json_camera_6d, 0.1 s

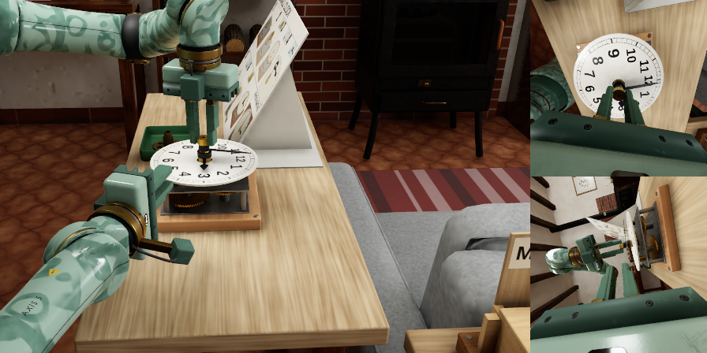R -144 4 855, 26 -44 86, -2 89 46, 14. L -101 -66 994, -1 89 46, 95 14 -26, 19. Base. Camera 1304, 1 -89 -46
{"right": {"position": [-0.144, 0.004, 0.855], "rotation": [0.964, 0.141, -0.225, -0.021, 0.885, 0.464], "gripper": 0.014}, "left": {"position": [-0.101, -0.066, 0.994], "rotation": [0.297, -0.437, 0.849, 0.955, 0.141, -0.261], "gripper": 0.019}, "base": [0.000, 0.000, 0.000]}

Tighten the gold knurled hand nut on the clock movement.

{"right": {"position": [-0.144, 0.004, 0.856], "rotation": [0.964, 0.141, -0.225, -0.022, 0.885, 0.464], "gripper": 0.014}, "left": {"position": [-0.101, -0.065, 0.995], "rotation": [0.297, -0.438, 0.849, 0.955, 0.142, -0.261], "gripper": 0.030}, "base": [0.000, 0.000, 0.000]}
